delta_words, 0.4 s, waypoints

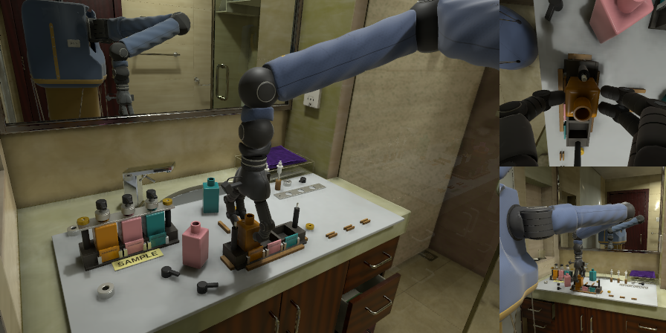R 24 455 713, -1 100 4, -57 -4 82, 54, tips 0 -39 165, 15 38 164, -15 37 164. Base. Camera 1348, 2 37 93, 100 -6 0

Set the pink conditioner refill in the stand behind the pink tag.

R up 10 away 1 open 8t500496506i500508513m500508513 B500500500
